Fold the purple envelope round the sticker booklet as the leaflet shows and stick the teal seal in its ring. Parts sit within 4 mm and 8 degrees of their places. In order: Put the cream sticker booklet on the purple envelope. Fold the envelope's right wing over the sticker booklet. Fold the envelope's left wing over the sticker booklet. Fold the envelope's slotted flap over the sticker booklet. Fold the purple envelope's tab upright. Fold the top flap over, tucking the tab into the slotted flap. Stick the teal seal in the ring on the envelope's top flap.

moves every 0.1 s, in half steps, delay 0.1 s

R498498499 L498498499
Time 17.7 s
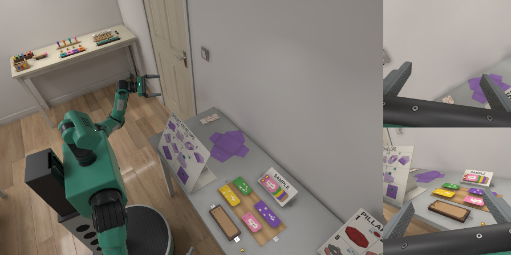C545 R486758328544507589590489457110e393813301 L429705544599507510506543410110e335783557

R498496499 L498496499
R498486499e500488500 L497486500e500488500
R497474500e499474502 L497474500e500476497
R497460500e499460502 L496460499e500464497
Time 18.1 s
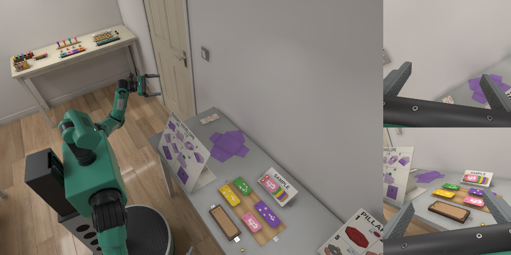C545 R486756328544507589589489457110e393812301 L429703544599507510506543410110e336782557

R497452500e501454498 L497452498e502454501
R498444499e506452495 L498444499e503444507
R498444499e506452495 L498444499e503444507
R498450499e502454497 L497450500e500452503
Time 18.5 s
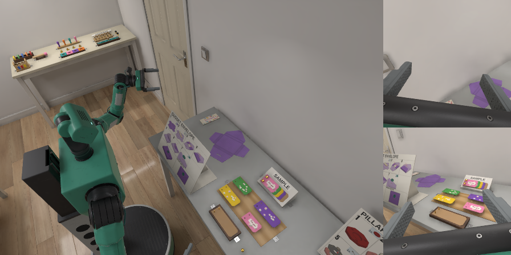C545 R486746328544507589590489457110e393803300 L429693544599507510506543410110e336773558

R498456499e500456500 L497454500e500458500
R498456499e500458500 L498456499e500458500
R497458500e500460503 L497458498e500460497
R497458500e499458502 L497458498e500460497
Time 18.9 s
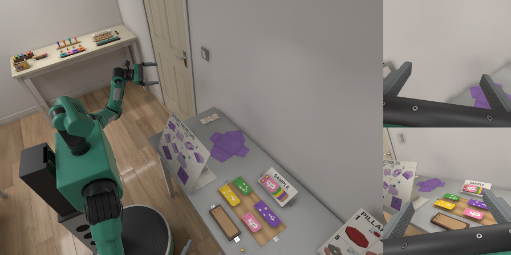C545 R486737328544507589589489457110e394793300 L429684544599507510506543410110e336763558

R498458499e499456502 L497456500e500460497
R498454499e500454500 L497454500e500456500
R498452499e501456498 L498454499e500454500
R497454500e501456498 L498454499e500456500
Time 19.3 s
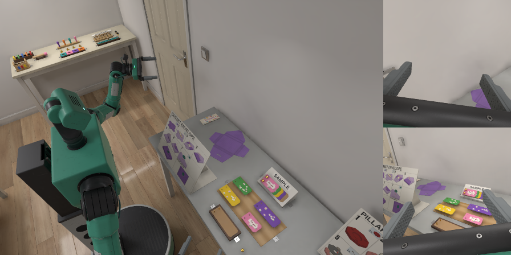C545 R486728328544507589590489457110e394784300 L429675544599507510506543410110e336754558

R498456499e500458500 L498454499e500458500
R498456499e500458500 L496456499e500458500
R498460499e499460502 L496460499e500462497
R497468500e495462507 L498468499e497472490
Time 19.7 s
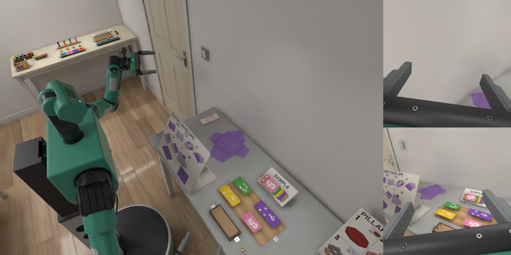C545 R486719328544507589589489457110e394775300 L429666544599507510506543410110e336745558

R497484500e495476507 L498482499e499484492
hold
R498498499
hold
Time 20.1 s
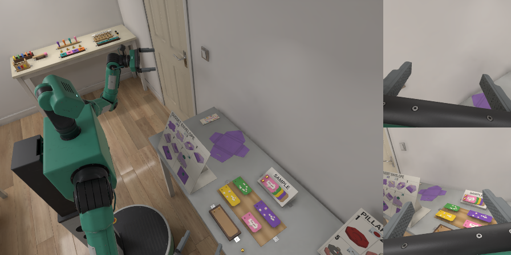C545 R486716329544507589590489457110e393770301 L429663544599507510506543410110e335741557

hold
hold
B503500501
B512502504
B525504509
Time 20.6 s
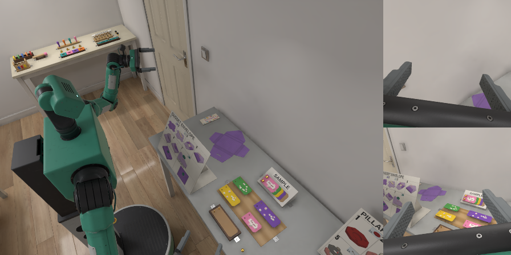C545 R486716329544507589590489457110e393770301 L429663544599507510506543410110e336741557

B538506514
B549507518
B557508521
B561509523
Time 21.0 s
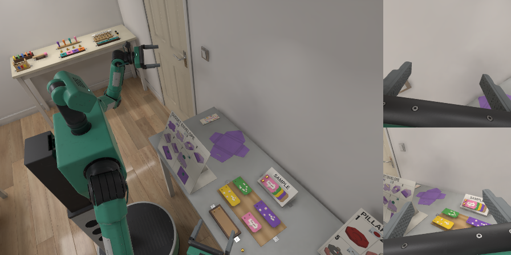C545 R500716341541507591591489460110e409770310 L436662554599507514509543410110e342741564

B562510523
B560509522
B555508521
B548507518
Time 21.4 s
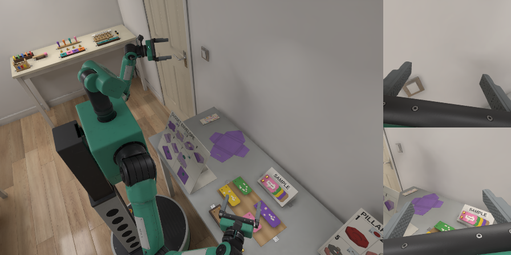C545 R527716366535507594593489466110e437770329 L449663574598508520515543411110e354741578

B537506514
B525504509
hold
hold
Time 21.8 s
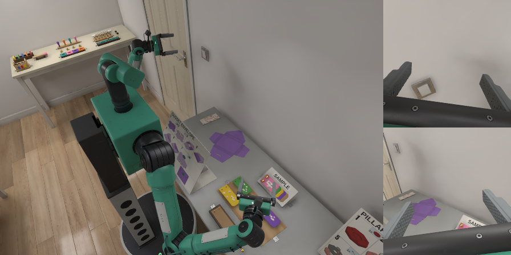C545 R542716383531507595595489470110e454770342 L455663588597508524519543412110e360741587

hold
hold
hold
hold
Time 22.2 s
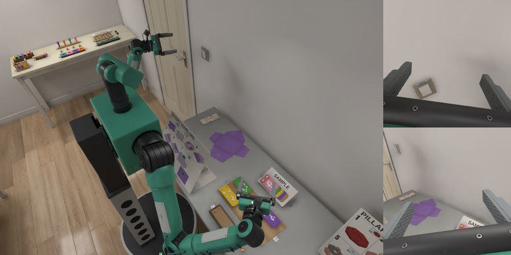C545 R541715382531507595595489470110e454770342 L454662587597507525519543412110e360741587

hold
hold
hold
hold
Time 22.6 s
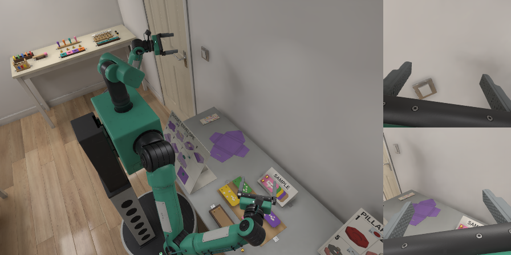C545 R542716383531507595595489470110e455770342 L455663588597507524519543412110e360741587

hold
hold
L501500499
L507504496497502500500
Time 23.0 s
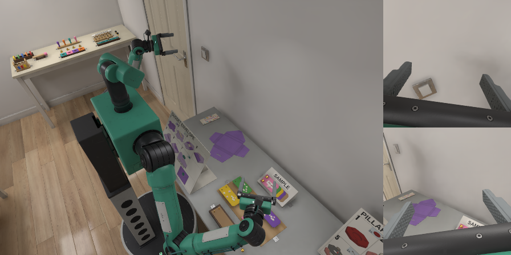C545 R542716383531507595595489470110e454770342 L455663588597507524519543412110e360741587

L518508492493504502500
L527514489490504504500
L536518488487504505500e512490508
L542524485486506506500e514490508
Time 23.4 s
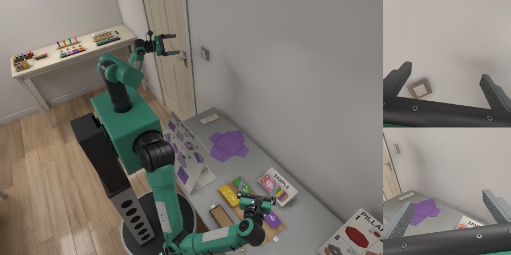C545 R542716383531507595595489470110e454770342 L459665586597510522517540410110e362740588

L549530480485506507500e517490508
L555534477482506508500e523490508
L562542473479508510500e524488509
L566548469478508512500e526486511
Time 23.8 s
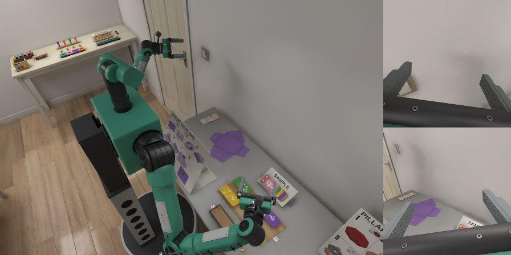C545 R542716383531507595595489470110e454770342 L469671583597517517511530405110e366738589

L568556466478506515500e529484511
L567564462479504516500e529482511
L568572457478504518500e530480512
L567578456478504520500e529480513
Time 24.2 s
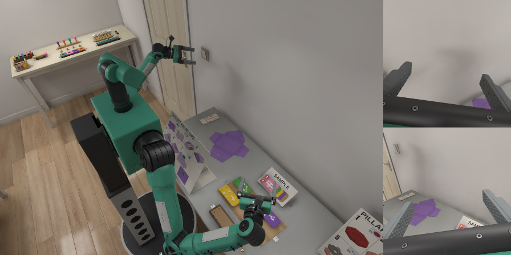C545 R542716383531507595595489470110e454770342 L484683576595529509505515401110e371735592

L564586456479502522500e530476512
L557592458479498522500e529476511
L551600458481496523500e529474511
L543604461484496526500e530472512
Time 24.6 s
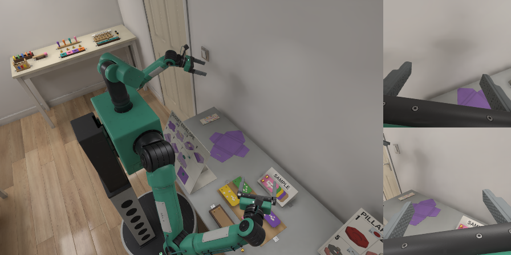C545 R542716383531507595595489470110e454770342 L498701567590544503503500400110e378730594

L534608464485494527500e529470511
L526612470486490526500e526470511
L518614476489490526500e524468509
L508614486492488526500e526470508
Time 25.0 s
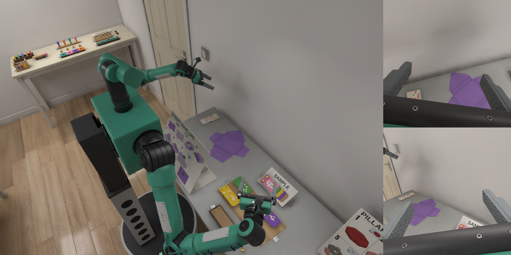C545 R542716383531507595595489470110e454770342 L506724560580560501509490401110e384724596

L500612492494486524500e523470508
L491608497495486523500e520470508
L485602505499486521500e519470507
L479598513500486520500e517470505
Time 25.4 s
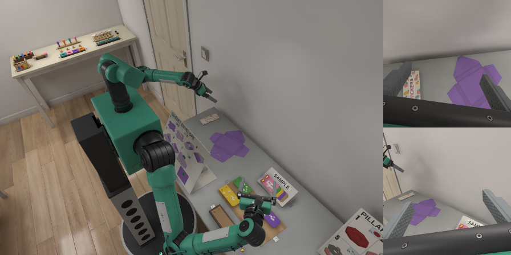C545 R542716383531507595595489470110e454770342 L507748558568573505521487403110e388718598

L475590518502486518500e514472505
L471582522502486518500e516474504
L469574523502486516500e513476504
L471562525503486511500e507480504
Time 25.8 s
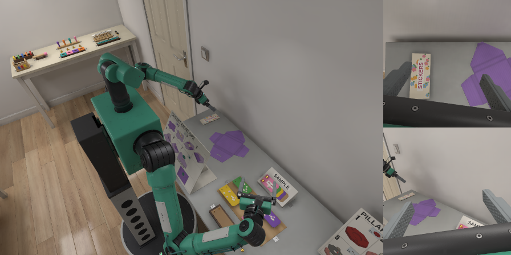C545 R542716383531507595595489470110e454770342 L503767562557581513532492406110e391712599

L471554525503488511500e509482503
L472544523504490510500e509482503
L475536520503492508500e507486501
L479528516503494506500e504490501
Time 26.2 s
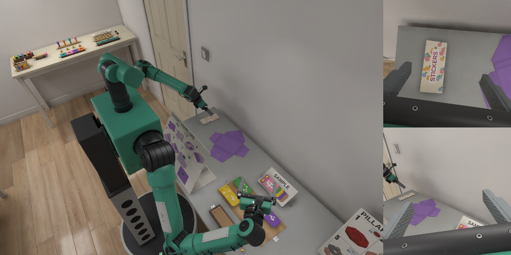C545 R542716383531507595595489470110e454770342 L497779567549585519541497409110e392708600

L485518513502496504500e504490501
L490510507
L494502503501498501500
hold
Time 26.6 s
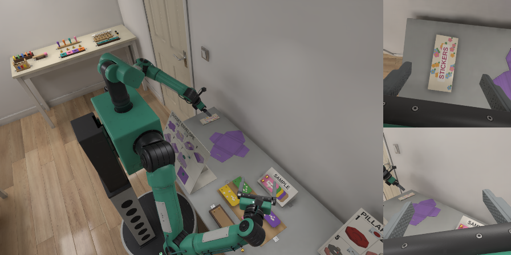C545 R542716383531507595595489470110e454770342 L494784570545587522544499410110e392706600

hold
hold
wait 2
L497496500
hold
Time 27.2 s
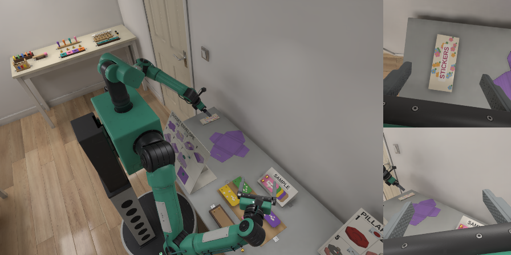C545 R542716383531507595595489470110e454770342 L494784570545587522545500411110e393707600

hold
hold
L503540506500500500479
L507580510500500500468
L507604510e521550484
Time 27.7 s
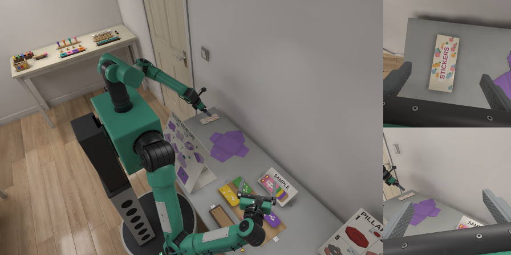C545 R542716383531507595595489470110e454770342 L494786570545587523545500411104e393708600

L504594507e521544484
L500566500e515532487
L497534500
L499516499
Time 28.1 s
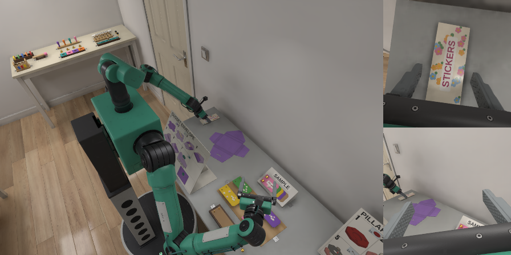C545 R543716383531507595595489470110e454770342 L496806571544587522545500411078e397717597

L497512500
L499508499
L497504500500498500500
hold
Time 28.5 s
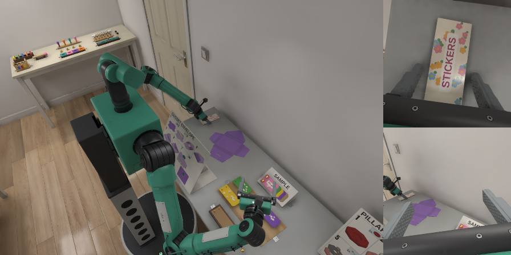C545 R542716383531507595595489470110e454770342 L496808571545587522545500410078e397719596

hold
L497500500
L497498500500500500497
hold
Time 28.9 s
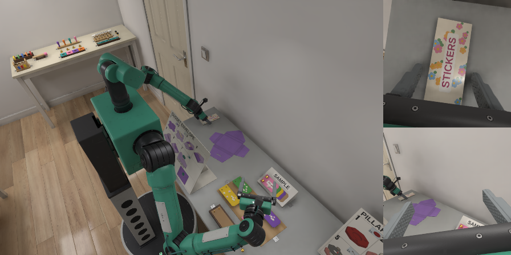C545 R542716383531507595595489470110e454770342 L496808571545587523545500411078e397719596

L497496500500500500497
hold
L499498501500500500497
hold
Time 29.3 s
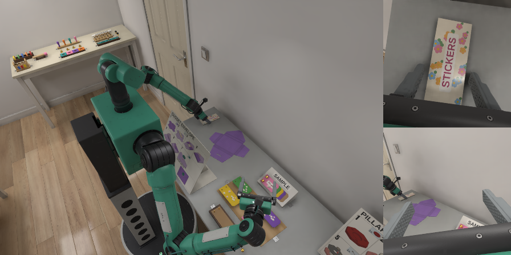C545 R542716383531507595595489470110e454770342 L496808571545587523545500411069e397719596

L499498499500500500497
hold
L497498500500500500497
hold
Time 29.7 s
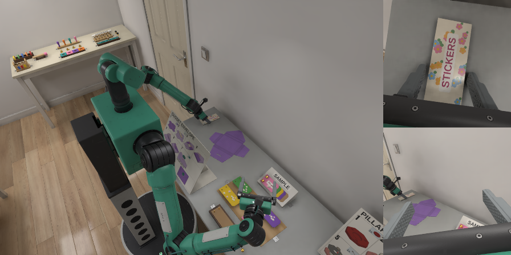C545 R542716383531507595595489470110e454770342 L496808571545587523545500411063e397719596

L497498500500500500497
hold
L500498500500500500497
hold
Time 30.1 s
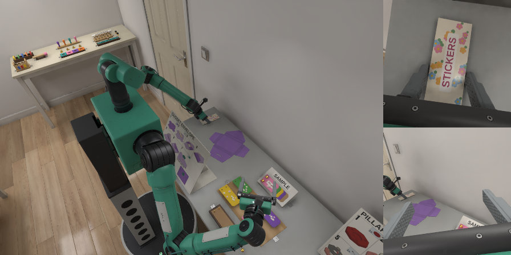C545 R542716383531507595595489470110e454770342 L496808571544587523545500411058e397718596

L497498500500500500497
L497498500
L497494500
L499472499
L500446497
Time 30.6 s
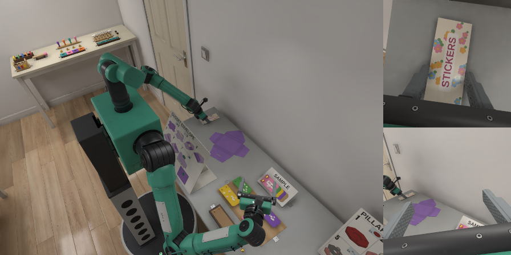C545 R542716383531507595595489470110e454770342 L496807571544587523545500411057e397718596

L505436489499508499500e502464510
L512442473499516499500
L522460457500526500500
L530476443500534500500
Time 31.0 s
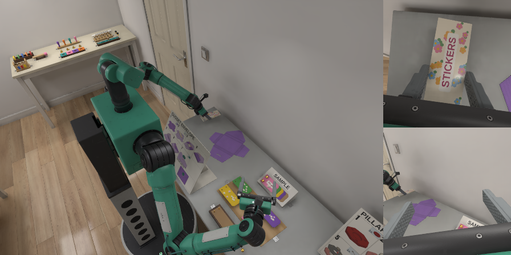C545 R542716383531507595595489470110e454770342 L497795568546587519538500408057e396712598

L532488437500538500500
L532494434500538500500e542490490
L534498436501538499500e548490488
L534500436501538499500e546494486
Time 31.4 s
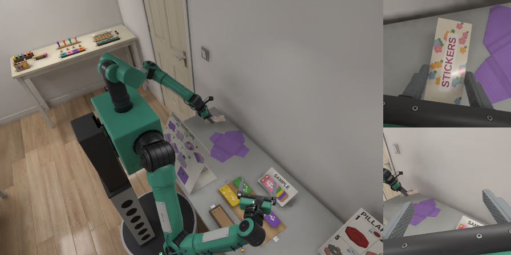C545 R542716383531507595595489470110e454770342 L505793555549587506512500401057e403710597

L531502436499538499500e546496483
L530500434499538499500e546492483
L530500437500536500500e552488480
L530500434500536500500
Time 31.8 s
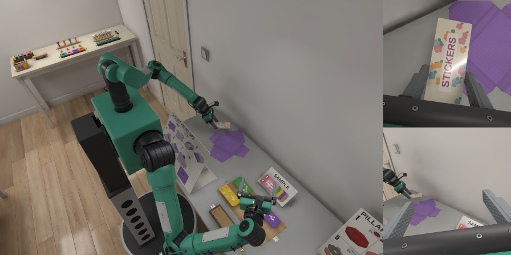C545 R542716383531507595595489470110e454770342 L512794541549587492485500401057e413709594

L531498436500538500500
L528500436499538499500
L528500436499538499500
L528500436500538500500e557490466
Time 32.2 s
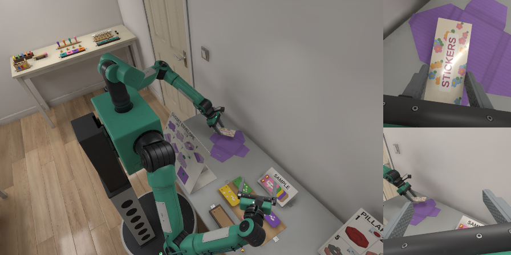C545 R543716383531507595595489470110e454770342 L518795528545587479459500409057e424707589

L528500436500538500500e557490463
L527500440500534500500
L515498461499522499500
hold
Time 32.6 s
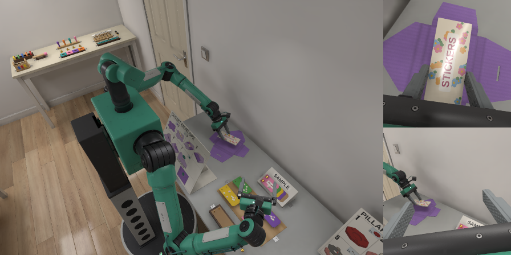C545 R543716383531507595595489470110e454770342 L525795515538587468437500422057e435706582

hold
hold
hold
hold
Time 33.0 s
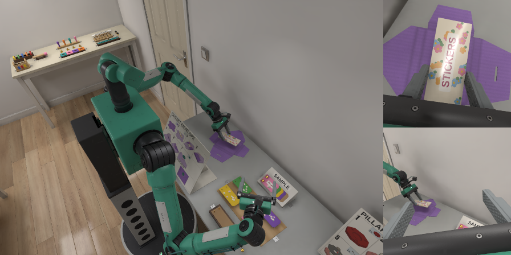C545 R542716383531507595595489470110e454770342 L524795515538586467436499423057e436706581

L496536502
L493568504
L492562503
L497528503501500499500
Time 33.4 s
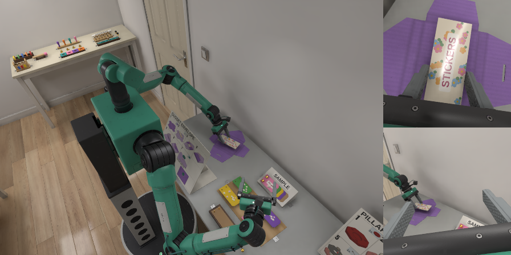C545 R542716383531507595595489470110e454770342 L524804515538587467436499423057e436711580

L499510501
L496510499
L497516500
L497518500
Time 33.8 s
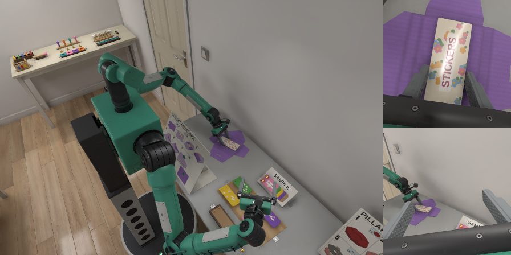C545 R542716383531507595595489470110e454770342 L524807515538587468436500423057e436714578

L497516503
hold
hold
hold
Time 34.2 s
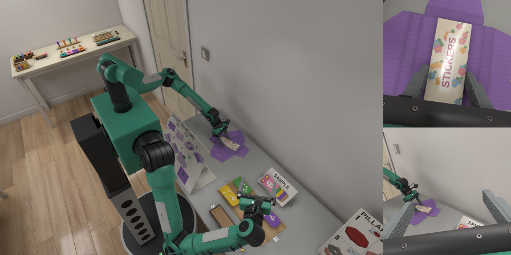C545 R542716383531507595595489470110e454770342 L524808515539586467436500423057e436715578

R500498503
R506498506499502499500
R514500511498504496500
R523502516498506496500
R532504522497508494500e508500500
